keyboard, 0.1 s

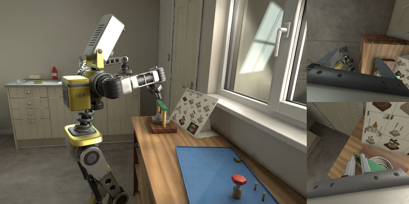R 52 336 1505, 37 81 46, 78 0 -63, 17. L -233 265 1659, 0 100 0, 100 0 1, 110. Base. Camera 546, 1 24 97, 100 -3 0

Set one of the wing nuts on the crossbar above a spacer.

R> f2 x17
